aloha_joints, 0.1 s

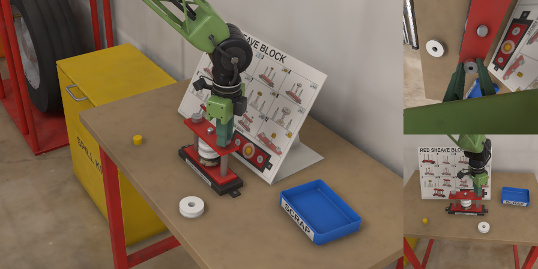R joints 8 46 90 0 44 -142, 929 -127 127, 0 0 -100, 73 69 0, 25. Torso joints 687. Base. Camera 521 -1070 857, 29 77 -57, 94 -34 1
[0.145, 0.796, 1.577, 0.003, 0.770, -2.477, 0.24, 0.687, 0.000, 0.000, 0.000]

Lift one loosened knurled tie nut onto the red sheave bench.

[0.146, 0.794, 1.576, 0.002, 0.773, -2.836, 0.00, 0.687, 0.000, 0.000, 0.000]
